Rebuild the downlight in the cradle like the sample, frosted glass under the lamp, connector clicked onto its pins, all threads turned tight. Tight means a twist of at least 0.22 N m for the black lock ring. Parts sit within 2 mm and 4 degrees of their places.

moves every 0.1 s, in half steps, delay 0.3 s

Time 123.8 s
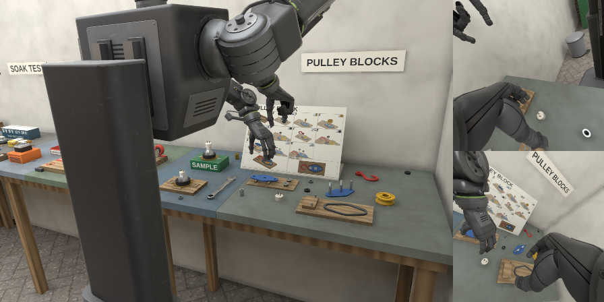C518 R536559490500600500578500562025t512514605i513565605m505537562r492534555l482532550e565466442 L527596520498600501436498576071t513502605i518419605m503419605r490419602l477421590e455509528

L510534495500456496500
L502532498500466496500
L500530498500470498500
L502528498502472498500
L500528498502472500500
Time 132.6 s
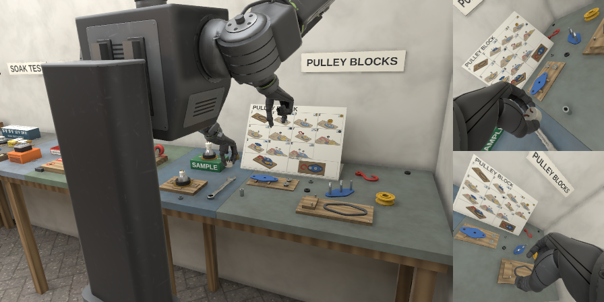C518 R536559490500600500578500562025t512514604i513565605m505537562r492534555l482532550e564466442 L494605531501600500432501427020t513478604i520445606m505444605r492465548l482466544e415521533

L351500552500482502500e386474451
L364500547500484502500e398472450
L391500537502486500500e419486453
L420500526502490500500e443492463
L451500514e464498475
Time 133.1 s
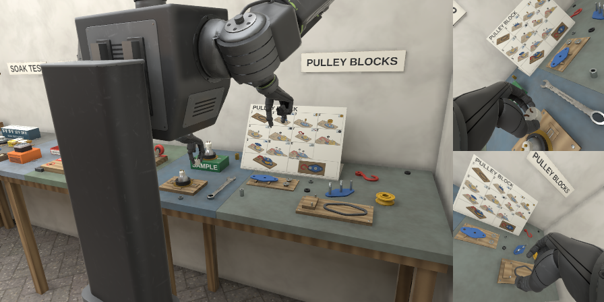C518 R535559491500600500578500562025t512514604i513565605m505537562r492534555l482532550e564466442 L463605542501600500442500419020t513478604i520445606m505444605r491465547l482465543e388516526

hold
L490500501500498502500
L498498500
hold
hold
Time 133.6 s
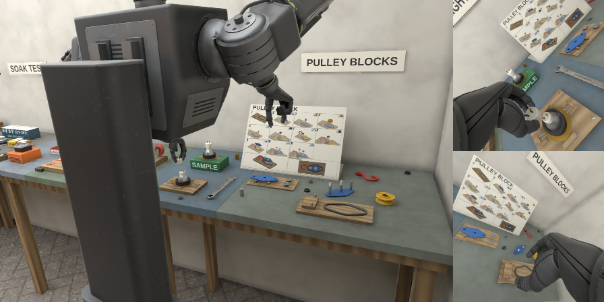C518 R535559491500600500578500562025t512514605i513565605m505537562r492534555l482532550e564466442 L447606547500600500447501415020t513478604i520445606m505444605r491465547l482465543e376514519

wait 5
L502498496
hold
hold
L502498496
hold
hold
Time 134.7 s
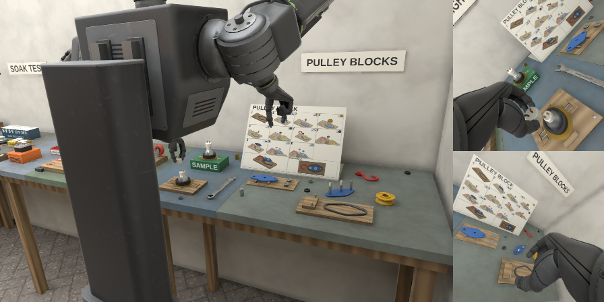C518 R535559491500600500578500562025t512514604i513565605m505537562r492534555l482532550e564466442 L447606548500600500447500415020t513478604i520445606m505444604r491465547l482465543e376514519

L510514497500502498500
L518528497
L518536497
L514536497
L506530496
L502522496
L500514496i497516494r500499500
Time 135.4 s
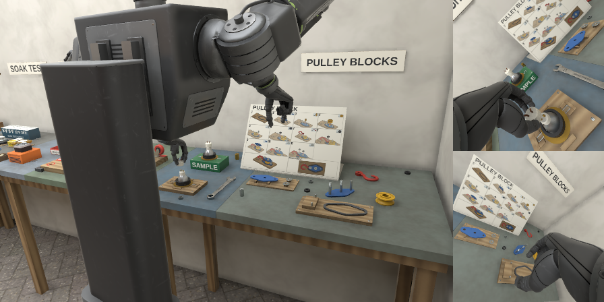C518 R535559491500600500578500562025t512514604i513565605m505537562r492534555l482532550e564466442 L449608548501600500447500415020t513478604i520445606m505444605r491465547l482465543e379516520

hold
hold
hold
hold
L500502500
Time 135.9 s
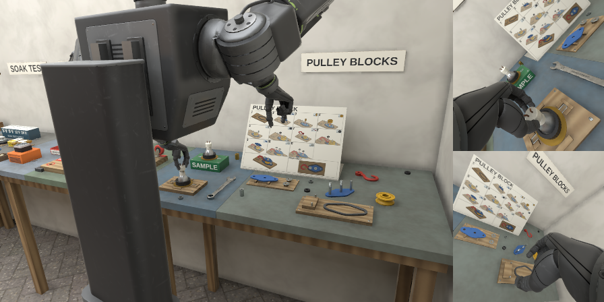C518 R535559491500600500578500562025t512514604i513565605m505537562r492534555l482532550e564466442 L450613548501600500447500415020t512478604i520445605m505444604r491464547l482465543e381519521

L500504500
L500508500
L500512498
L500514498
hold
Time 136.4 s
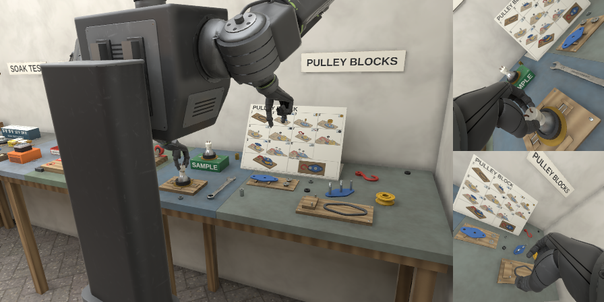C518 R535559490500600500578500562025t512514605i513565605m505537562r492534555l482532550e564466442 L450614548501600500447501415020t513478604i520445605m505445604r491464547l482465543e382519521

L498512498
hold
hold
L498512496t504469487i498517494m500512496
L496514496t505461480i497521491m500516493
L496518496t506460479i497522491
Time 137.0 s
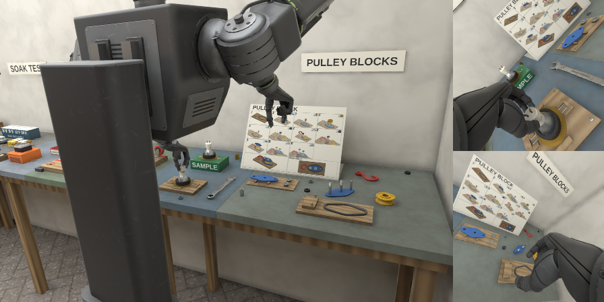C518 R536559490500600501578500562025t512514604i513565605m505537562r492534555l482532550e564467442 L450614548501600501447501415020t512478604i520446605m505445604r491464547l482465543e382520522

L498520496m499517493
L496522496i501522491m499517492
L496522498
hold
hold
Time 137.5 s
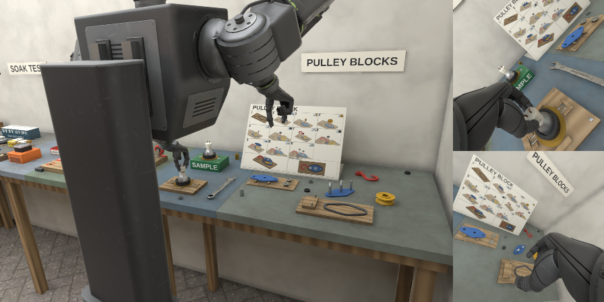C518 R536559490500600501578500562025t512514604i513565605m505537562r492534555l482532550e564467442 L451615548501600501447501415020t512478604i516445605m505445604r491464547l482465543e382520522

Li492517493m500518493
L498518498
hold
Li496520492
Lt508458474i497523489m501521491
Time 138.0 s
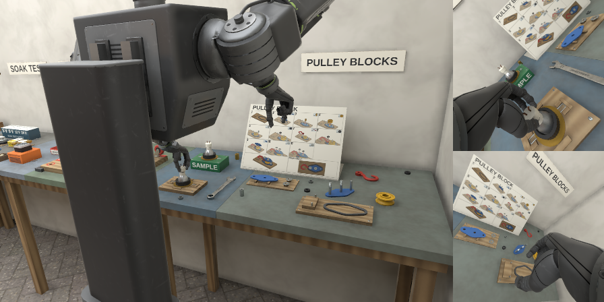C518 R536559490500600501578500562025t512514604i513565605m505537562r492534555l482532550e564467442 L451615547501600501447501415018t512476604i522447605m504444603r491464547l482465543e383520522

L494518500t509455470i497525488m501523490
L494518500t509454469i497526487m500524488
L494518500i496525488
L494518500
L494520500
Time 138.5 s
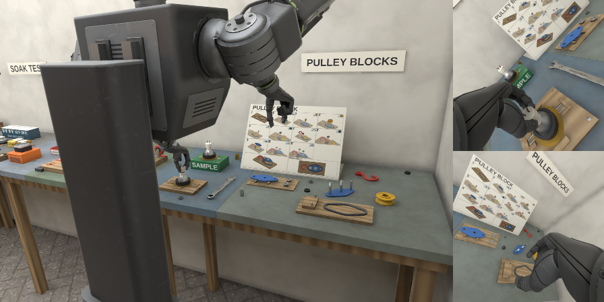C518 R536559490500600501578500562025t512514605i513565605m505537562r492534555l482532550e564467442 L451616547501600501446501416018t511476604i520447605m506443604r491464547l482465543e383521522

L494520502
hold
hold
hold
L494510502t507463480i496517492m501519492
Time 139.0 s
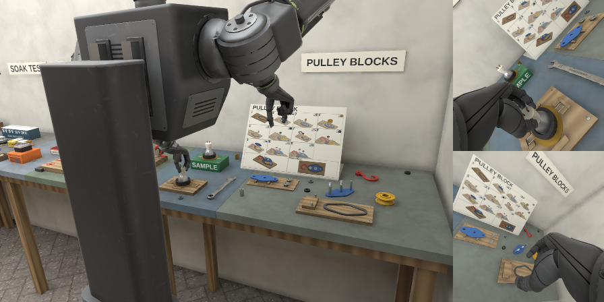C518 R536559490500600501578500562025t512514604i513565605m505537562r492534555l482532550e564467442 L451617547501600501446501416017t510475603i521449604m503443604r491464547l482465543e383521522

L494504502t502486496i498506498m501507498
L494502502t500501500i499499500m501500500
L494500500t500501500i499498500m500499500
L494490500t500501500i499498500m500499500
L496478498t500501499i500498500m499498500
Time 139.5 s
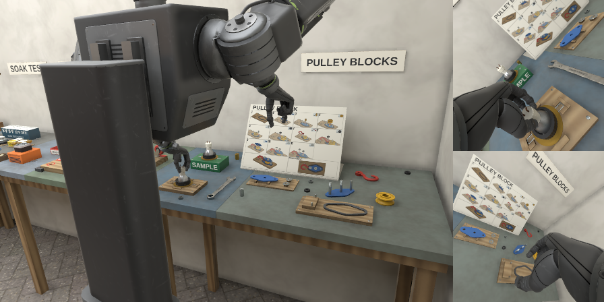C518 R536559490500600501578500562025t512514605i513565605m505537562r492534555l482532550e564467442 L451617547501600500446501416018t511476604i522449604m503442604r491464547l482465543e383521522

L494468502500500502500t500506499i499494500m500494500r500501501l500501501
L494466504498500502500t501508500i499491500m501491501r500500503l500500502
Lt502506501i499491500m502494501r500501504l500501503
L498486502t502502501i499495500m502499501l501502503
L500494500i499499501m501502501r500502504l501502504
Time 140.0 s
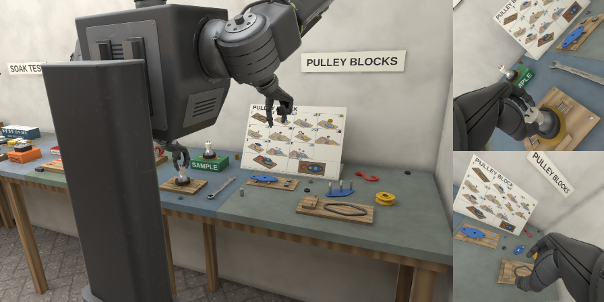C518 R535559491500600500578500562025t512514604i513565605m505537562r492534555l482532550e564466442 L450614548500600500447500415029t510481603i522442605m503437604r491464548l482465543e381520521

Lm501504500
Lr500501503l500500503
Li500501500
L500496496t500503500i500497499m500497500r500500502
L500484496t500508500i500492499m500491500
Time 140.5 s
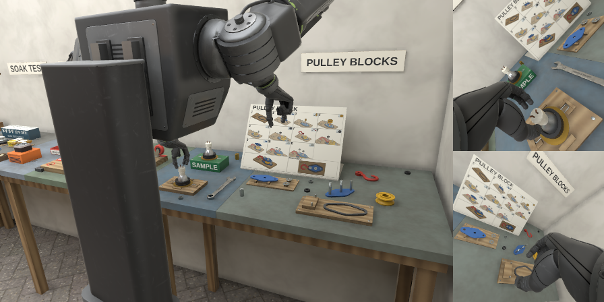C518 R535559491500600500578500562025t512514604i513565605m505537562r492534555l482532550e564466442 L449612548500600499447499415037t512485604i520436606m505435606r491466553l482467548e380518521

L500466498t500510500i500490500m500489500e492478499
L496438496
L489414493
L477400488m500499500
L469400484
L469416484
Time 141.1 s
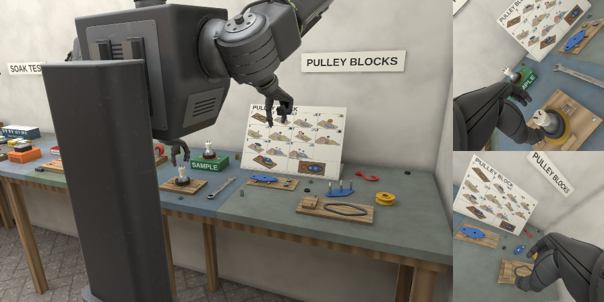C518 R535559491500600500578500562025t512514605i513565605m505537562r492534555l482532550e564466442 L449609548500600499447499415052t512493604i520428605m505428605r491466555l482467550e379515520

L475436486
L485462491
L494480496
hold
hold
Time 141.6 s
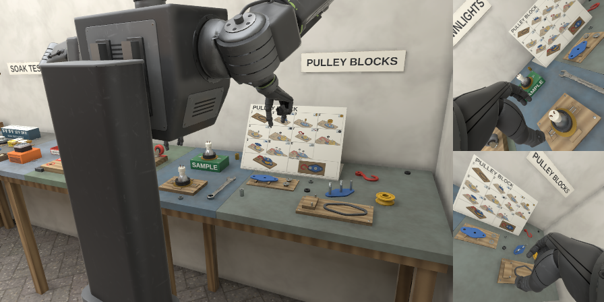C518 R535559490500600500578500562025t512514604i513565605m505537562r492534555l482532550e564466442 L445591547500600499447499415057t512495604i520426606m506426605r491466556l482467550e367509512

hold
hold
hold
L506512498502498500500t500496500i500502500m500503500
L514528501502496500500t500490500i500508500m500508500
L526552502502492500500t500487500i500511500m500512500
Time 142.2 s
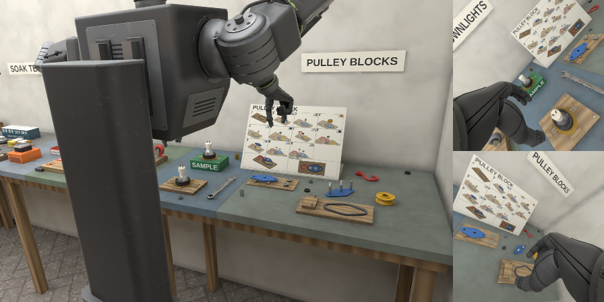C518 R535559491500600500578500562025t512514604i513565605m505537562r492534555l482532550e564466442 L443588546500600499447499415057t512495604i520426606m506426605r491466556l482467550e366508510

L534568505502488500500t500498500i500508500m500508500
L534574505502488500500t501487498i499506499m500506499r500500499l501500499
L528572504502490500500t500500501i500502500m500502500r500499500l501500500e563530545
L520564502t500497500i500502500m500502500r500499500
L510558499500496500500t501487497i499509498m500509498r500500499l500500499
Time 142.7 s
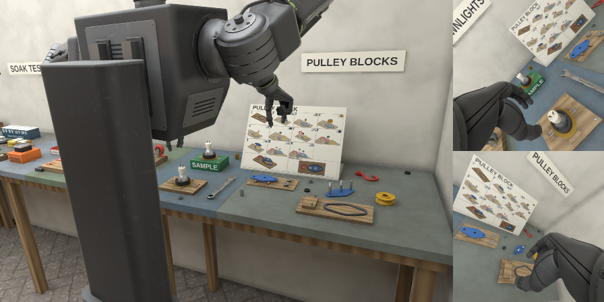C518 R535559491500600500578500562025t512514604i513565605m505537562r492534555l482532550e564466442 L445593547500600500449500414038t512486604i520435606m506435605r491466556l482467550e371510515

L504550496t500499500i500501500m500501500r500501500l500500501
L502542496
L502528496r500500501l500500501
hold
hold
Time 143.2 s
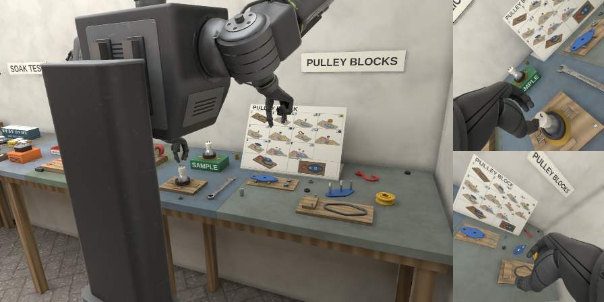C518 R535559491500600500578500562025t512514605i513565605m505537562r492534555l482532550e564466442 L450607548500600500454500411019t513475603i519443604m506443604r492466555l482467549e380516521

Lt500501500
hold
hold
hold
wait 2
L498500498t500495500i500505500m500505500
